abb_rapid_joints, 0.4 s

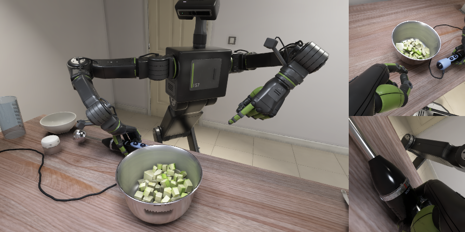R joints 88 105 -105 116 -64 86 34, 218 -406 897, 28 21 -94, -81 57 -11, 17, tips 15 30 123, 21 62 124, 4 61 124, -13 65 121, -28 67 108. L joints 105 9 -93 62 -45 78 -166, 448 -82 1123, -68 -8 -73, -50 78 38, 0, tips 33 -78 94, 29 -110 121, 5 -40 64, -10 -37 59, -22 -37 55. Torso joints 426. Camera 878 -510 1371, -82 37 -43, 40 92 3
T_ROB_R: MoveAbsJ [88.0,105.0,-105.5,115.9,-63.7,85.7,33.7], vmax, fine, tool0;
T_ROB_R: g_MoveTo 16.6;
T_ROB_R: Set_thumb [14.7,29.5,122.8];
T_ROB_R: Set_index [20.8,61.8,123.9];
T_ROB_R: Set_middle [4.1,60.5,124.1];
T_ROB_R: Set_ring [-12.9,64.8,120.9];
T_ROB_R: Set_little [-27.9,67.0,108.3];
T_ROB_L: MoveAbsJ [104.5,9.1,-93.3,62.2,-45.0,78.3,-165.9], vmax, fine, tool0;
T_ROB_L: g_MoveTo 0.0;
T_ROB_L: Set_thumb [33.0,-77.7,94.3];
T_ROB_L: Set_index [28.7,-109.9,121.2];
T_ROB_L: Set_middle [5.5,-40.2,64.1];
T_ROB_L: Set_ring [-9.9,-37.4,58.6];
T_ROB_L: Set_little [-22.0,-37.4,54.8];
Set_torso [425.8];

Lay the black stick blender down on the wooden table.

T_ROB_R: MoveAbsJ [87.6,104.5,-106.1,115.4,-64.0,84.7,33.2], vmax, fine, tool0;
T_ROB_R: g_MoveTo 21.6;
T_ROB_R: Set_thumb [13.9,25.3,123.1];
T_ROB_R: Set_index [21.0,65.2,124.6];
T_ROB_R: Set_middle [4.0,63.7,124.2];
T_ROB_R: Set_ring [-12.8,68.1,120.9];
T_ROB_R: Set_little [-27.9,70.9,108.4];
T_ROB_L: MoveAbsJ [104.5,8.9,-93.3,61.9,-45.0,78.4,-166.0], vmax, fine, tool0;
T_ROB_L: Set_thumb [32.6,-78.3,95.0];
T_ROB_L: Set_index [28.8,-109.9,121.2];
T_ROB_L: Set_middle [5.4,-40.2,64.0];
T_ROB_L: Set_ring [-9.9,-37.2,59.2];
T_ROB_L: Set_little [-21.6,-36.7,55.1];
